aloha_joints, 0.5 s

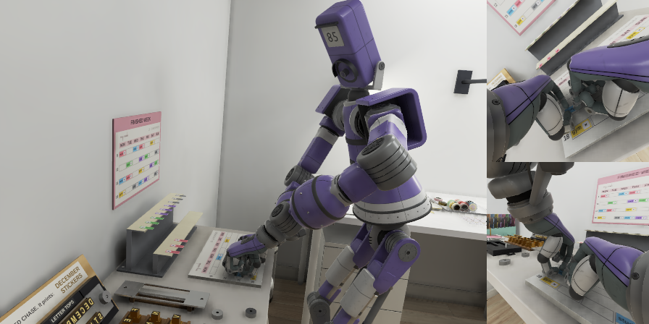R joints 50 -7 -85 66 -51 -42 122, 429 280 18, 35 61 -71, 86 8 50, 0, tips 21 44 80, 17 49 125, 6 43 74, -10 40 66. L joints 87 70 -113 106 11 -28 77, 443 308 6, 6 3 -100, -98 21 -5, 0, tips 17 -35 106, 18 -57 108, 7 -44 68, -10 -41 61. Torso joints 477. Base. Camera 520 1203 519, -7 -98 -21, -100 6 8
[1.525, 1.225, -1.967, 1.851, 0.200, -0.493, 1.348, 0.00, 0.017, -0.035, 0.106, 0.018, -0.057, 0.108, 0.007, -0.044, 0.068, -0.010, -0.041, 0.061, 0.869, -0.125, -1.481, 1.152, -0.884, -0.738, 2.132, 0.00, 0.021, 0.044, 0.080, 0.017, 0.049, 0.125, 0.006, 0.043, 0.074, -0.010, 0.040, 0.066, 0.477, 0.000, 0.000, 0.000]

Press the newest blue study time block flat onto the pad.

[1.528, 1.226, -1.968, 1.850, 0.205, -0.490, 1.345, 0.04, 0.017, -0.032, 0.107, 0.018, -0.060, 0.108, 0.007, -0.044, 0.069, -0.010, -0.041, 0.061, 0.868, -0.132, -1.482, 1.127, -0.885, -0.731, 2.140, 0.00, 0.021, 0.044, 0.080, 0.017, 0.049, 0.125, 0.006, 0.043, 0.074, -0.010, 0.040, 0.066, 0.477, 0.000, 0.000, 0.000]
